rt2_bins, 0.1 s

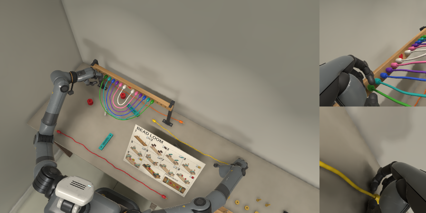R 640 -649 3, 0 -48 -88, 95 -27 14, 6, tips 17 31 107, 25 62 109, 6 44 75, -13 41 67. L 652 317 285, 36 -38 -85, -74 45 -51, 6, tips 17 -30 108, 25 -62 109, 6 -44 75, -13 -41 67. Base. Camera 93 -249 1465, 43 14 -89, 43 -90 7

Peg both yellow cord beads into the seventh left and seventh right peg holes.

0 128 128 128 128 128 128 253 128 128 128 128 128 128 128 128 128 128 128 128 128 128 128 128 128 128 239 128 128 128 128 128 128 128 128 128 128 128 128 128 128 128
